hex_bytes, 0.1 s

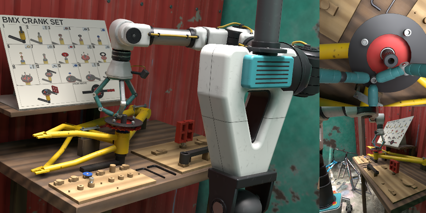R -102 404 1512, 0 100 0, -66 0 -75, 12, tips 0 -12 167, 11 6 167, -11 6 167. Base. Camera 531, 2 22 98, 99 -11 0

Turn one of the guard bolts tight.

8008008007FE80181BFC58008138007F17F880080F7F7800800800800
